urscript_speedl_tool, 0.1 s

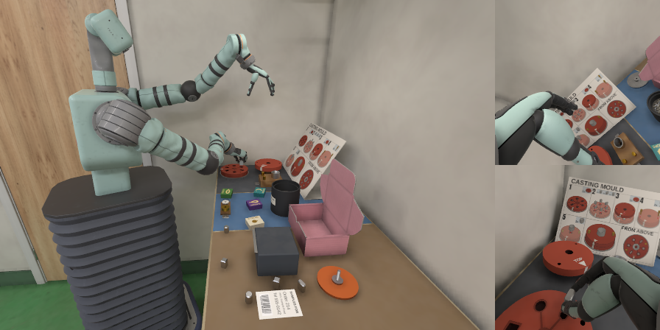R -30 427 1164, 6 83 56, 99 1 -13, 10, tips 12 22 105, 13 53 105, 6 37 54. L 54 67 993, 0 100 0, -99 0 -16, 81, tips 13 10 103, 18 -89 104, 3 -90 105. Base. Camera 509, 0 36 93, 100 0 0

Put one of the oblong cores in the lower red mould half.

speedl(in_tool([-0.010, -0.003, 0.007, -0.24, 0.27, 0.41]), a=5) # right
rq_move(255) # right
set_thumb([0.000, 0.000, 0.000]) # right
set_index([0.000, 0.000, 0.000]) # right
set_middle([0.000, 0.000, 0.000]) # right
speedl(in_tool([0.000, 0.000, 0.000, 0.00, 0.00, 0.00]), a=5) # left
rq_move(0) # left
set_thumb([0.000, 0.000, 0.000]) # left
set_index([0.000, 0.000, 0.000]) # left
set_middle([0.000, 0.000, 0.000]) # left
set_base([0.000, 0.000, 0.00])
